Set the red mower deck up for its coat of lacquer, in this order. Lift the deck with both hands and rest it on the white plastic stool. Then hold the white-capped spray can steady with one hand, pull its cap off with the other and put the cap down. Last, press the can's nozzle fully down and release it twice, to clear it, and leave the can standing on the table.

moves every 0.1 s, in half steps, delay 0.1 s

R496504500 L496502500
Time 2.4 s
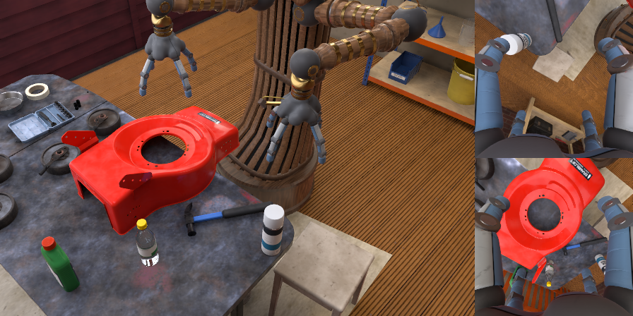C545 R443726578500600500567500426195t500390679i609500679m500609679r391500679e522679639 L548736510500600500433500574195t500610679i610500679m500390679r390500679e632667567

Lt500502499i502500499m500498499r498500499
Lt500510494i510500495m500490495r490500495
R498502501 Lt500519488i520500489m500480489r480500489
Lt500523483i524500485m500476485r476500485
Lt500517486i519500487m500481487r481500487
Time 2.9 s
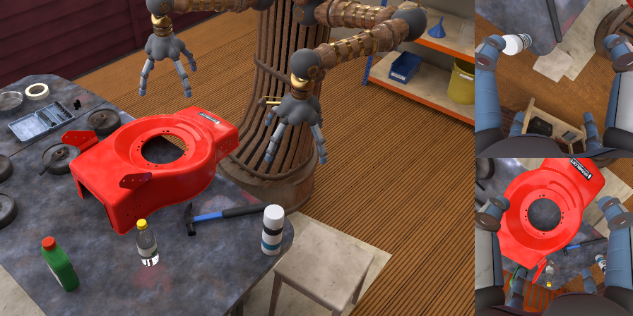C545 R443726579500600500567500426195t500390679i609500679m500609679r391500679e522679639 L548736510500600500433500574195t500624670i623500672m500377672r377500672e632667567

Lt500510491i511500492m500489492r489500492
Lt500503497
hold
hold
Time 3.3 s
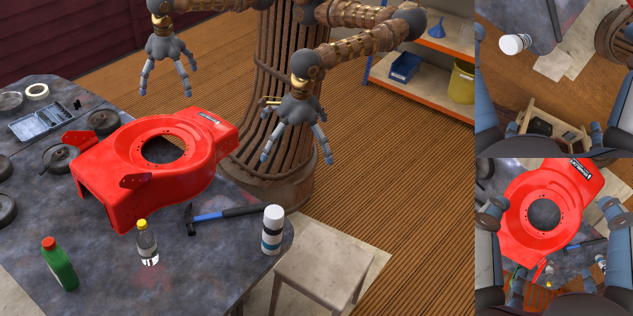C545 R443726579500600500567500426195t500390679i609500679m500609679r391500679e522679639 L548736510500600500433500574195t500637659i638500662m500362662r362500662e632667567

Rt500498499i503500499m500503499r497500499
Rt500490494i510500495m500510495r490500495
Rt500480487i520500489m500520489r480500489
Rt500476483i524500485m500524485r476500485
Rt500483486i520500487m500520487r480500487
hold
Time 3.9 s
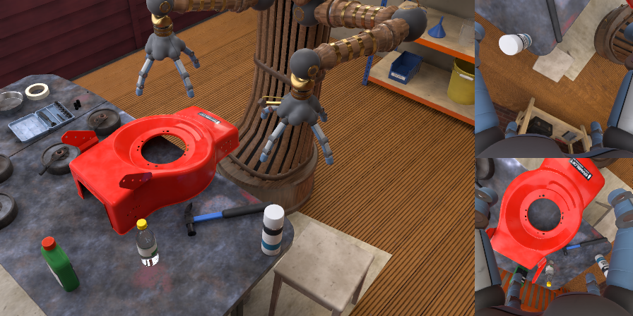C545 R443726579500600500567500426195t500368664i630500667m500630667r370500667e522679639 L548736510500600500433500574195t500637659i638500662m500362662r362500662e632667567

Ri505500496m500505496r495500496
hold
Rt500503503i499500500m500499500r501500500 Lt500498501i499500500m500501500r501500500
R488502498499502503500t500507507i494500503m500494503r506500503 L487498499499500503500t500494505i494500503m500506503r506500503
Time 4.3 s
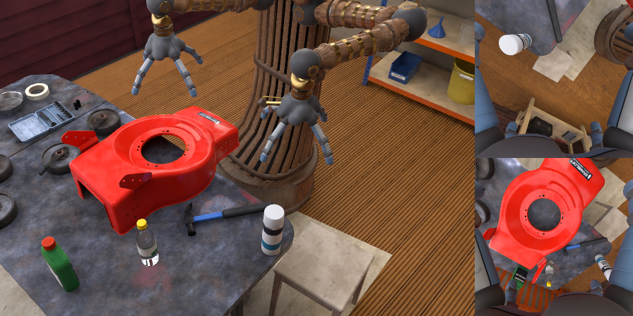C545 R443726579500600500567500426195t500364660i638500662m500638662r362500662e522679639 L548736510500600500433500574195t500637659i637500662m500363662r363500662e632667567

R475500498498504505500t500506505i494500503m500494503r506500503 L472492495499500507500i494500503m500506503r506500503
R460498498497506512500t500504504i494500503m500494503r506500503 L450482489497498512500i494500503m500506503r506500503
R446496495496508517500t500503503i495500503m500495503r505500503 L426472484493496518500t500497503i495500503m500505503r505500503
R434492494494510522500t500504502i495500503m500495503r505500503 L408462483491496525500
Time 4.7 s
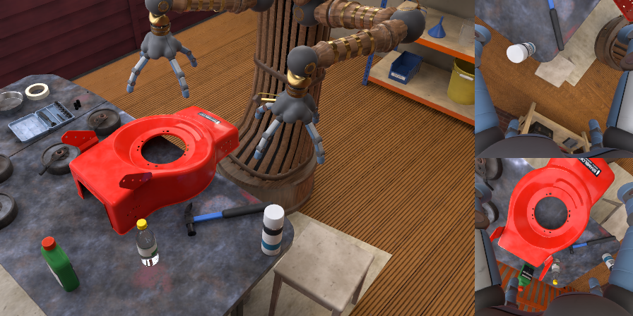C545 R435725578491600498563504423195t500370666i631500665m500631665r369500665e521680638 L537732507490599497432496573195t500631664i630500666m500370666r370500666e630668565

R424490491493512529500t500512505i483500508m500483508r517500508 L394452481491496530500t500497501i495500502m500505502r505500502
R424490489493512534500t500503501i498500501m500498501r504500502 L388444478494494535500t500490505i485500507m500515507r515500507
R425488487493510534500t500497499r497500499 L388440478495492539500t500499501i501500500m500499500r499500500
R428488485493508534500i507500496m500507496 L392436477499488542500i504500498m500496498r496500498
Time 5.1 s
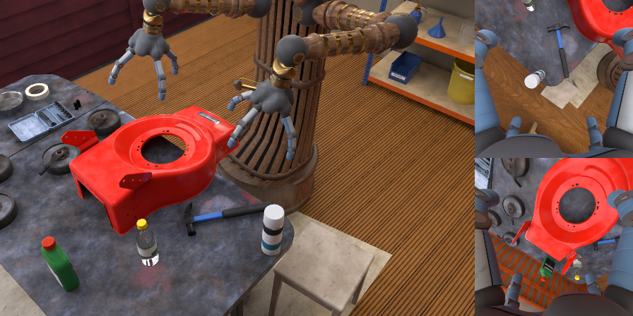C545 R418722575469595495554514417195t500376668i624500669m500624669r376500669e519687637 L513720503466594491431482570195t500624668i621500671m500379671r379500671e623672560

R434490483494506535500 L394430476502488545500
R441492480494506537500r499500499 L400428471505486548500
R446492475495504539500 L409428470509484551500
R451494473495502539500 L420430467513484551500
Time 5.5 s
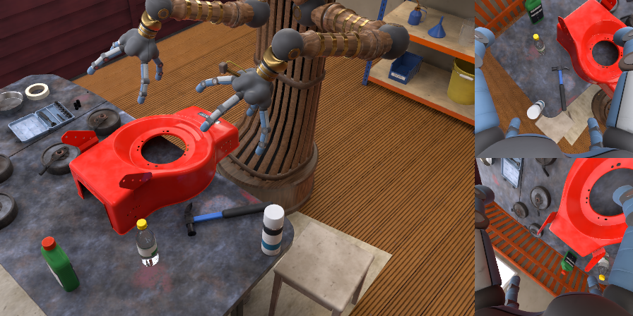C545 R404718571444583493545524414195t500372667i627500667m500627667r372500667e518697636 L491703497438577490435455561195t500628667i628500667m500372667r372500667e618679555

R458496474496500537500 L430432463515484550500
R465498474496498537500 L437436460517484549500
R467500475498498536500 L443440459521484550500
R472502475500496535500 L451446458523484549500
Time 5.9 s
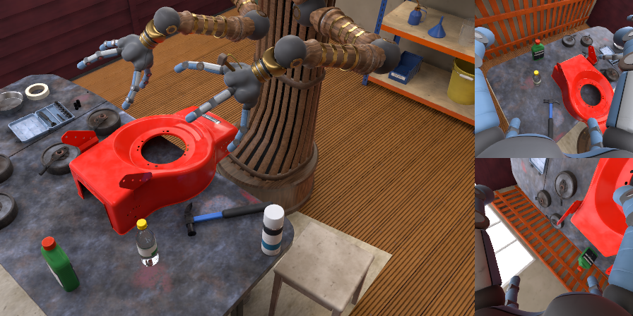C545 R396716565424565491538533414195t500372667i628500667m500628667r372500667e518710637 L476687488415552490450426545195t500628667i628500667m500372667r372500667e612690551

R476504474500494535500 L459452455524486546500
R478506475500494535500 L462456453526486545500
R479506476502494534500 L466460451527486547500
R480506478502494534500 L470466452529488546500
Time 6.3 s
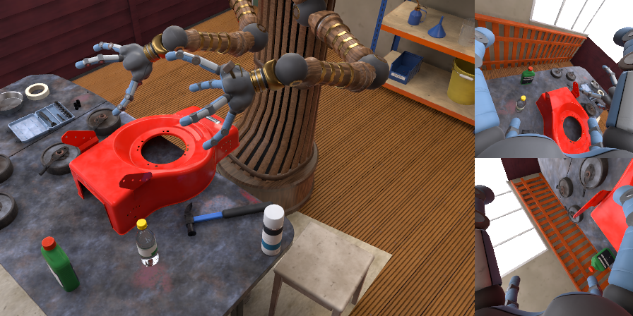C545 R391715560410543488532543415195t500372667i628500667m500628667r372500667e517725639 L468675478403523489475406524195t500628667i628500667m500372667r372500667e605703548

R481506480503494533500 L472470451529488546500
R481506482503492533500 L474474450528488545500
R479506483503492533500 L474478450530490544500
R478508485506492534500 L477478451531490546500
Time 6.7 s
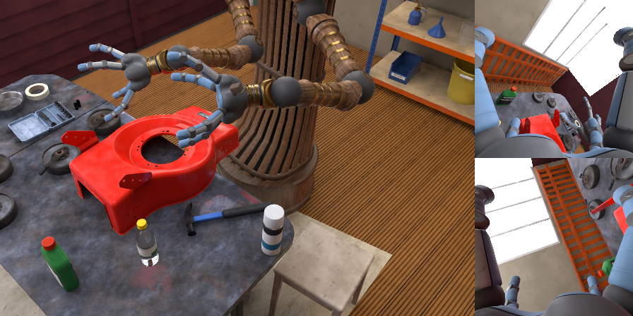C545 R387715555403520485524552418195t500372667i628500667m500628667r372500667e513739642 L463667467402494483506400501195t500628667i628500667m500372667r372500667e595716547

R479506487506490534500 L477482451531490546500
R479506487506490534500 L478484453530490544500
R482506488509490535500 L479486457530490544500
R480508489509488535500 L480488459531490546500
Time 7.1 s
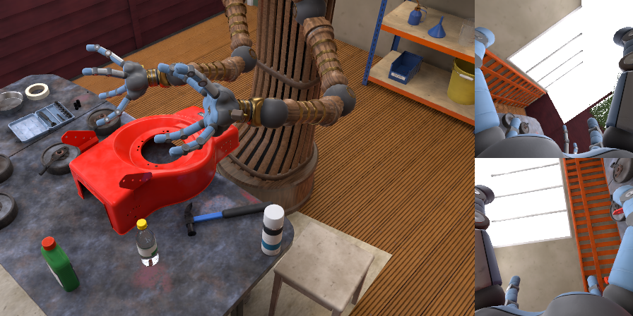C545 R384714552403495478514562423195t500372667i628500667m500628667r372500667e506754647 L459662457410468472539410480195t500628667i628500667m500372667r372500667e582729547

R480506489509488535500 L480488459531490546500
R481506491511488535500 L481488460531490546500
R483506490511486535500 L483490466531490546500
R484506489512484534500 L485492470530490544500
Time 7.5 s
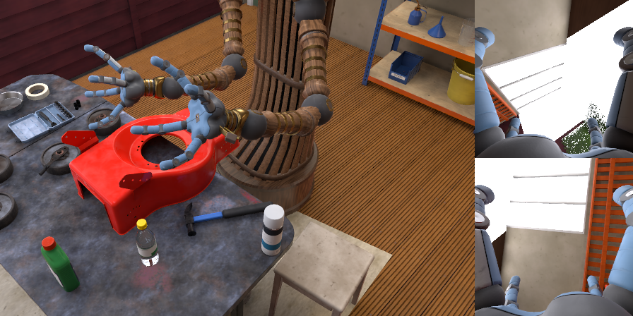C545 R381714549409473468504571429195t500372667i628500667m500628667r372500667e496767655 L456658448426448457567435464195t500628667i628500667m500372667r372500667e565741551

R484506487514484533500 L485490471530490544500
R486506487513484531500 L487490475530490544500
R486506488513482529500 L489494479529490542500
R489506490515480529500 L493496483528490540500
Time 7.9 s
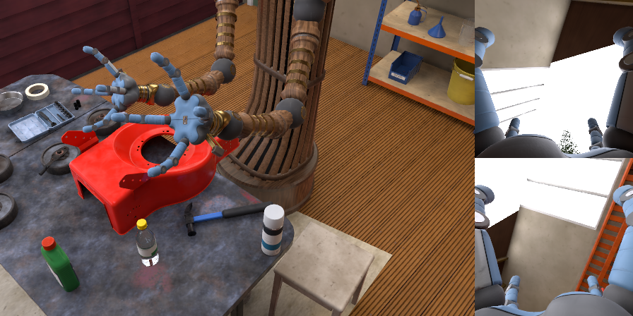C545 R379714545422457454495577437195t500372667i628500667m500628667r372500667e484776662 L455654441447440441584468457195t500628667i628500667m500372667r372500667e542748558

R492504486516480528500 L494494487530490539500
R494504485516480526500 L496496491530492539500
R494504485517480523500 L498498494530492539500
R492506486518478523500 L500500496532492539500e379482567
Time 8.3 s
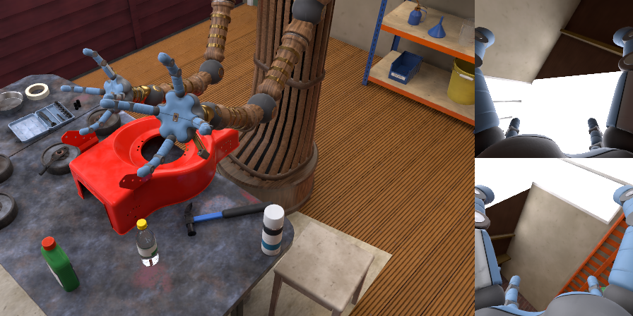C545 R379715541439451438488583446195t500372667i628500667m500628667r372500667e471782670 L455653438467442425591503458195t500628667i628500667m500372667r372500667e517749569

R493502488518478523500 L500502500531494537500e392474564
R493504490517480519500 L503504501528494534500e404468561
R495502489518482516500 L501506502527494532500
R496500491518482516500 L502506506527496532500
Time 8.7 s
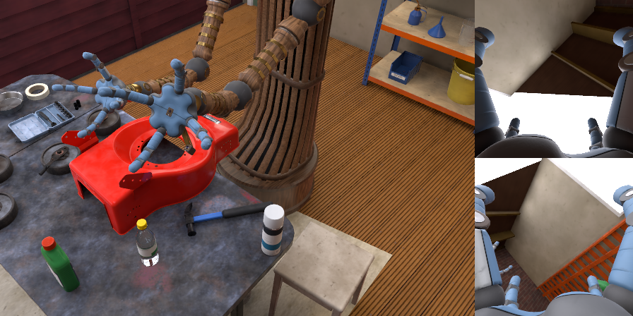C545 R379715538456453424483588456195t500372667i628500667m500628667r372500667e455784678 L456654438483453413587534464195t500628667i628500667m500372667r372500667e498743581

R495498493518482516500 L503508507527496532500
R493500494522480517500 L504510509529496533500
R494500496527478517500 L504514514533498536500
R494502501529478518500e401466549 L507518517534498538500
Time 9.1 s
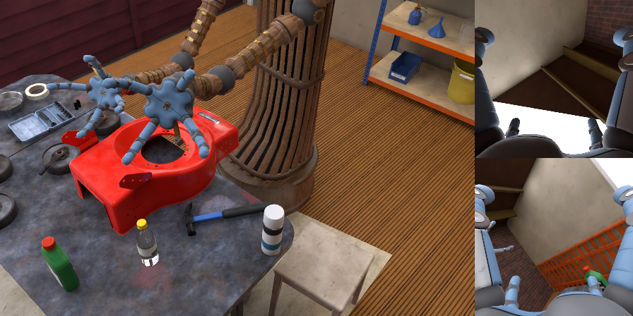C545 R379716536472462412477592468195t500372667i628500667m500628667r372500667e435780688 L458657440493470405575561475195t500628667i628500667m500372667r372500667e484734591

R495502504531478517500 L508522518534498540500
R497500508533478516500 L509528520535500541500
R498500512534480518500 L510534522533500542500
R500502515536482517500e436454528 L510540524533498542500
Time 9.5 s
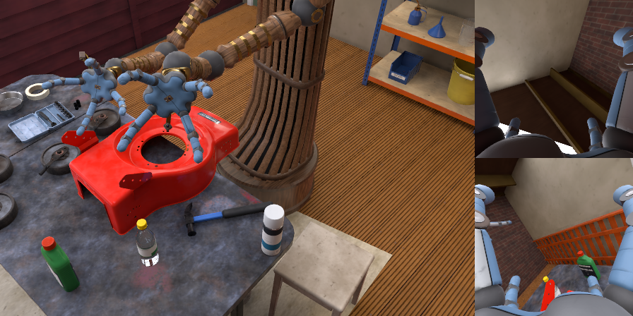C545 R380717537489483402468594487195t500372667i628500667m500628667r372500667e420772695 L460663444498494400551586494195t500628667i628500667m500372667r372500667e476725600

R501504522538484516500 L513544525535498541500
R503504527538484516500 L514548527534498540500
R506506530538486516500 L516554528533496540500e474456540
R512508532538488516500 L518560531533494542500e476454534
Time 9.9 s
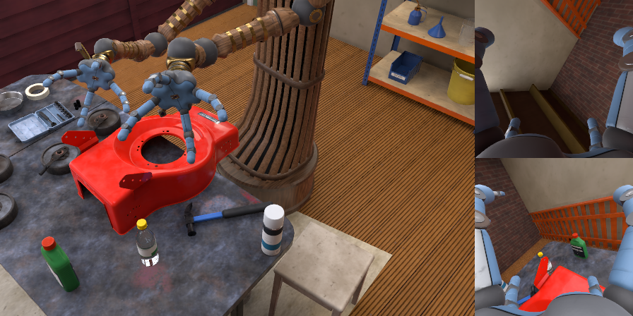C545 R382720543500510400457590509195t500372667i628500667m500628667r372500667e409763700 L464675451497518402521596517195t500628667i628500667m500372667r372500667e470716608

R515512535538490516500 L521566534533494542500e481466532
R520514537538490516500 L524572535534490540500e484470533
R525518537538492516500 L525578537534488538500e485470530
R527522538538492518500 L525586544534486538500e486474532
